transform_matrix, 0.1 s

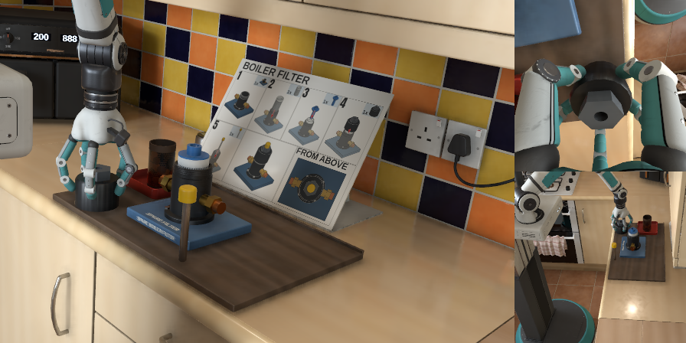R 474 368 55, 0 0 -100, -53 85 0, 75, tips 0 -44 146, 43 -14 146, 27 37 146, -27 37 146, -43 -14 146. Base. Camera -62 -680 477, 63 71 -30, 76 -64 11
matrix: -0.849 -0.529 0.001 0.474 -0.529 0.849 0.000 0.368 -0.001 -0.001 -1.000 0.055; gripper: 0.075; thumb: 0.000 -0.044 0.146; index: 0.043 -0.014 0.146; middle: 0.027 0.037 0.146; ring: -0.027 0.037 0.146; little: -0.043 -0.014 0.146
base: 0.000 0.000 0.000

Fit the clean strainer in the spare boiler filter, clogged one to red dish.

matrix: -0.820 -0.572 0.000 0.474 -0.572 0.820 -0.001 0.367 0.001 -0.001 -1.000 0.064; gripper: 0.060; thumb: 0.000 -0.022 0.138; index: 0.014 -0.004 0.135; middle: 0.008 0.011 0.134; ring: -0.008 0.011 0.134; little: -0.014 -0.005 0.135
